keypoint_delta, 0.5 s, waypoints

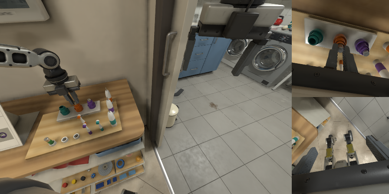R 162 135 245, 0 100 0, 98 0 -22, 110. L -341 371 351, 0 100 0, 94 0 33, 13. Base. Camera 1303, 0 70 71, 100 0 0

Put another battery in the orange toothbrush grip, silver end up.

R500500500 L500505500488500496512500505 B500500500
